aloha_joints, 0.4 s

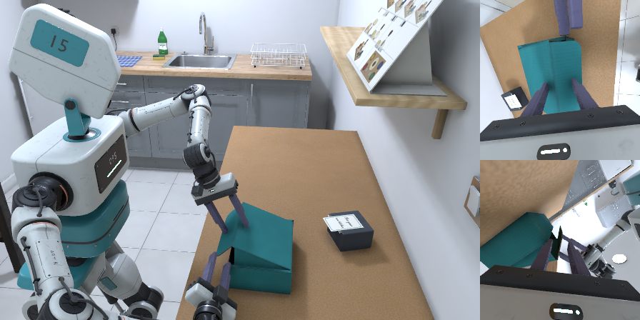R joints 71 54 -104 76 8 69 -81, 476 -130 910, -1 100 0, -74 0 67, 40. L joints 111 12 -105 99 83 -75 -1, 504 -2 942, 42 1 -91, -91 -1 -42, 60. Torso joints 312. Base. Camera 619 -949 1673, -9 88 -47, 99 11 0
[1.930, 0.204, -1.837, 1.731, 1.455, -1.313, -0.014, 0.47, 1.239, 0.935, -1.813, 1.325, 0.147, 1.201, -1.420, 0.31, 0.312, 0.000, 0.000, 0.000]

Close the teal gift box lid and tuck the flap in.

[1.930, 0.203, -1.837, 1.731, 1.451, -1.310, -0.011, 0.47, 1.232, 0.911, -1.799, 1.367, 0.147, 1.136, -1.421, 0.24, 0.312, 0.000, 0.000, 0.000]
